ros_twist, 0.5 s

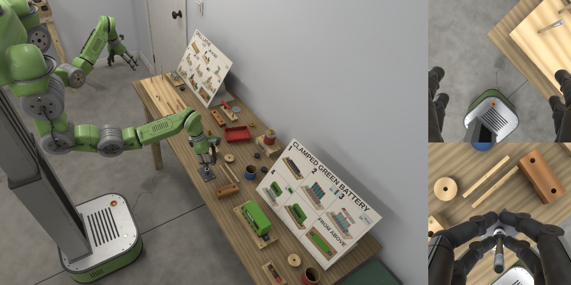R 594 -339 103, 28 -23 -93, -63 -78 0, 0, tips 18 -9 145, 18 7 145, -18 12 148, -18 -12 148. L 452 434 187, 17 11 -98, 72 -70 5, 126, tips 18 74 147, 18 -74 147, -18 -74 147, -18 74 147. Base. Camera 176 -1041 1113, 35 58 -74, 88 -48 4

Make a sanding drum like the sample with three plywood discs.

right_twist: {linear: {x: -0.002, y: -0.001, z: -0.033}, angular: {x: 0.00, y: 0.00, z: 0.00}}
right_gripper: {position: 0.000}
right_thumb: {thumb_x: 0.000, thumb_y: 0.037, thumb_z: -0.019}
right_index: {index_x: 0.000, index_y: -0.050, index_z: -0.030}
right_middle: {middle_x: 0.000, middle_y: -0.050, middle_z: -0.032}
right_ring: {ring_x: 0.000, ring_y: 0.050, ring_z: -0.032}
left_twist: {linear: {x: -0.001, y: 0.000, z: 0.000}, angular: {x: 0.00, y: 0.00, z: 0.00}}
left_gripper: {position: 0.126}
left_thumb: {thumb_x: 0.000, thumb_y: 0.000, thumb_z: 0.000}
left_index: {index_x: 0.000, index_y: 0.000, index_z: 0.000}
left_middle: {middle_x: 0.000, middle_y: 0.000, middle_z: 0.000}
left_ring: {ring_x: 0.000, ring_y: 0.000, ring_z: 0.000}
cmd_vel: {linear: {x: 0.000, y: 0.000}, angular: {z: 0.000}}
